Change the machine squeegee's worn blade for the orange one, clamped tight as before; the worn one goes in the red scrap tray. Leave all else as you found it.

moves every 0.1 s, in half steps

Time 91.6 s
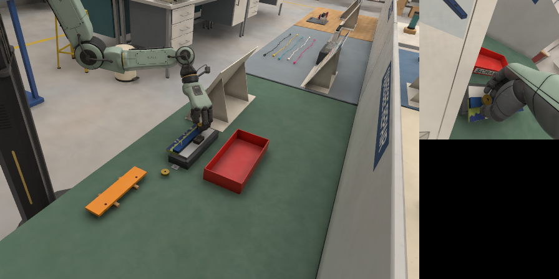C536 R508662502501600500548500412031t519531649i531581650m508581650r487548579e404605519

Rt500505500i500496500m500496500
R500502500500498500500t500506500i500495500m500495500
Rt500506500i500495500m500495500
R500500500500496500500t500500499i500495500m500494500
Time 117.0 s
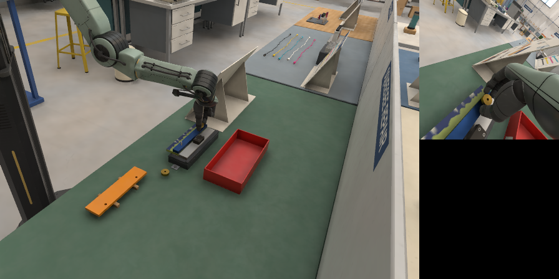C536 R509662502499600500519500598030t520531649i531580650m508580650r487550569e425594498

R497500501499582497500r500499507
R498500499498580499500r500500505
R500500500501574498500t500501500i500499500r500500504
R500502500499570497500
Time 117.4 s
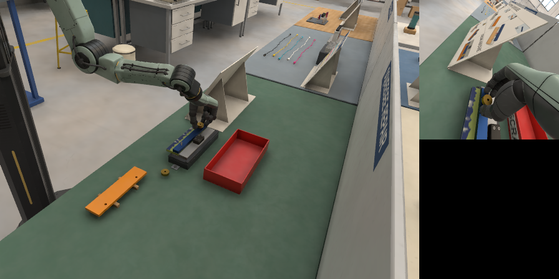C536 R508661503499600501576500564031t519531649i530581650m508581650r487548578e407604505

R500502500498566499500
R502502501498562499500
R502502501498558499500
R500500500498556499500
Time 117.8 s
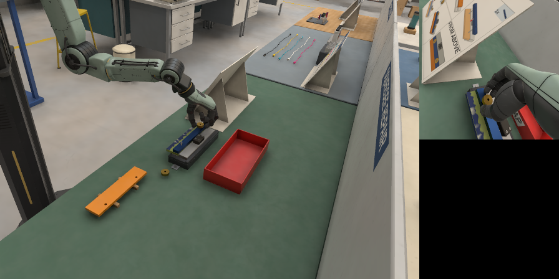C536 R508662503499600501598501521030t519531649i530580650m508581650r487548579e396607510

R500500500498556499500
R500502500498554499500
R501502498498554499500
R500500500497554501500
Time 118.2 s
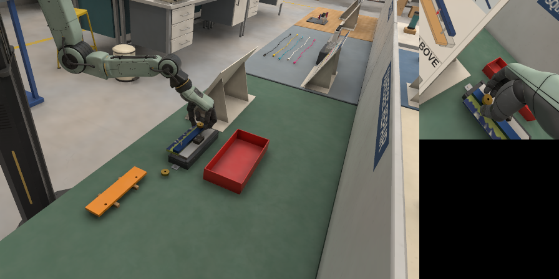C536 R508662502500600501598500478030t519531649i530580650m508581650r487548579e392608513

R502500501497554501500
R502500501498554499500
R500502500498556499500
R502500501499560502500
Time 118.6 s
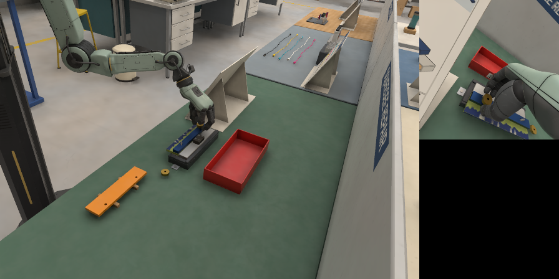C536 R508662502501600501580500439030t519531649i530580650m508581650r487548579e395608516

R502500501499560502500
R502500501497550501500
R500500500497538501500
R500500500499520502500
